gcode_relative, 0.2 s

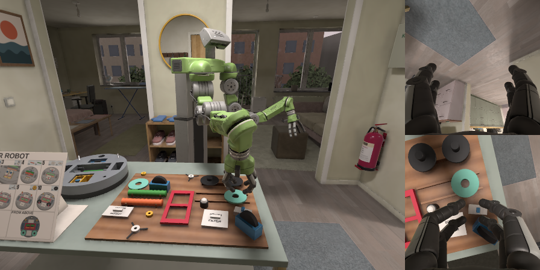R 439 -578 120, -6 33 -94, 98 21 0, 23, tips 19 -20 147, 18 20 147, -18 20 146, -18 -20 147. L 551 455 34, 41 -14 -90, 32 95 0, 126, tips 18 74 147, 18 -74 147, -18 -74 147, -18 74 147. Base. Camera 623 -1163 506, -47 83 -31, 87 49 -1

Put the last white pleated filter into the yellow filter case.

T1 G91 G1 X10.8 Y6.9 Z-20.8 A0.2 B0.3 C-3.2 S22.9
